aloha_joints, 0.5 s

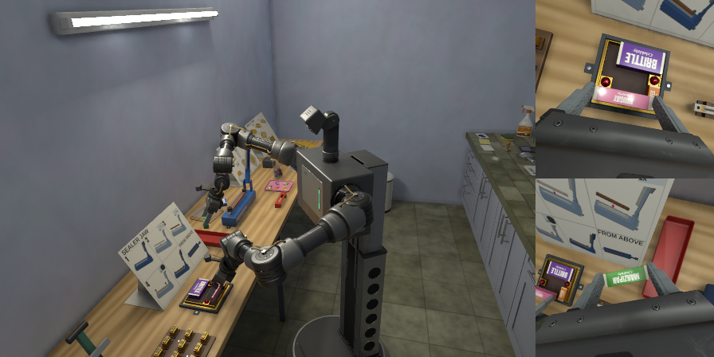R joints 112 40 -115 121 -69 -21 -7, 560 -280 203, 49 -4 -87, -8 -100 0, 75. L joints 80 20 -96 99 -56 -31 -55, 583 46 71, 43 -28 -86, -56 -83 0, 101. Torso joints 761. Base. Camera 659 1259 1076, -24 -88 -41, -96 29 -6
[1.394, 0.349, -1.683, 1.722, -0.984, -0.546, -0.955, 0.92, 1.946, 0.698, -2.009, 2.107, -1.203, -0.359, -0.128, 0.68, 0.761, 0.000, 0.000, 0.000]

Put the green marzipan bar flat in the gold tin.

[1.371, 0.349, -1.691, 1.705, -0.956, -0.557, -0.984, 0.83, 1.947, 0.698, -2.009, 2.108, -1.203, -0.359, -0.127, 0.59, 0.761, 0.000, 0.000, 0.000]
